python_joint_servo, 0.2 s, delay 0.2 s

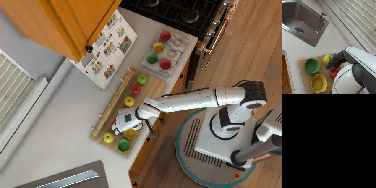R joints -23 -6 113 -3 42 -22, 544 243 97, 1 0 -100, 87 50 1, 78, tips 22 17 176, 34 116 178, 9 116 178, -14 57 94, -30 56 84. Torso joints 408. Base. Camera 274 475 1460, 19 -30 -93, -93 -35 -8
arm.servo_j([-0.394, -0.102, 1.971, -0.061, 0.726, -0.391])
arm.gripper.move(0.078)
arm.move_thumb(0.022, 0.017, 0.176)
arm.move_index(0.034, 0.116, 0.178)
arm.move_middle(0.009, 0.116, 0.178)
arm.move_ring(-0.014, 0.057, 0.094)
arm.move_little(-0.030, 0.056, 0.084)
torso.move(0.408)
base.move(0.000, 0.000, 0.000)

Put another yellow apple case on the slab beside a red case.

arm.servo_j([-0.394, -0.099, 1.988, -0.033, 0.692, -0.394])
arm.move_index(0.034, 0.117, 0.178)
arm.move_middle(0.009, 0.116, 0.179)
arm.move_little(-0.030, 0.056, 0.085)
